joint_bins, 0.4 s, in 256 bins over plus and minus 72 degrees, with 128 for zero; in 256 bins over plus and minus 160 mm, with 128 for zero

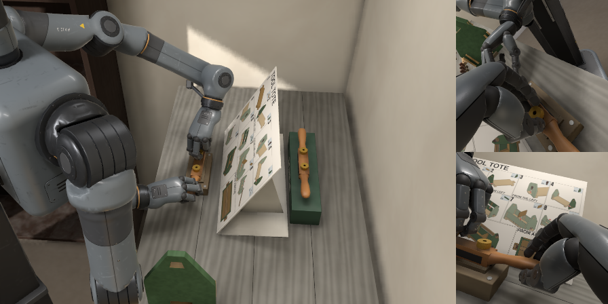R joints -11 12 -61 81 -82 -82 140, 388 -55 65, 69 -7 -72, 51 -66 55, 21, tips 17 28 124, 25 63 125, 6 66 125, -13 41 65. L joints 73 15 -121 34 -29 79 37, 507 34 82, -1 1 -100, 93 38 0, 19, tips 17 -27 124, 25 -63 124, 6 -63 124, -14 -43 57. Torso joints 802. Base. Camera -188 -747 1063, 53 50 -69, 69 -72 0

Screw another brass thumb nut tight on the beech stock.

128 128 128 128 128 128 128 49 128 128 128 128 128 128 128 128 128 128 128 128 126 155 139 166 133 87 170 83 128 132 128 129 124 128 128 124 129 128 130 135 128 128 128 128
